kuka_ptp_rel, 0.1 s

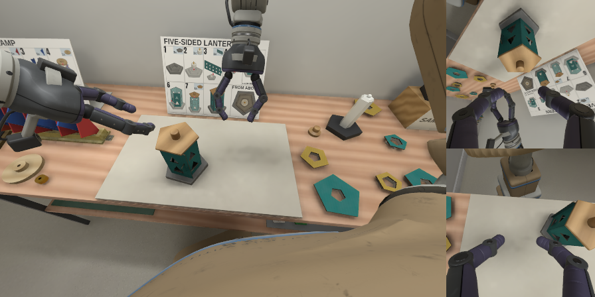R joints 129 10 -132 76 -70 73 82, 364 -162 204, -43 23 -87, 41 91 3, 48, tips 0 -32 146, 0 32 146. L joints 127 35 -91 125 -53 12 41, 360 50 270, 28 -58 -76, 90 43 1, 52, tips 0 35 146, 0 -34 147. Torso joints 473. Base. Head -20 54. Camera 92 -24 482, 55 -20 -81, -34 -94 0

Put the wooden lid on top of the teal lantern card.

R: GRIP(47.7)
L: PTP_REL {A1 0.05, A2 0.02, A3 0.04, A4 0.03, A5 -0.02, A6 0.05, A7 0.05}
L: GRIP(52.1)
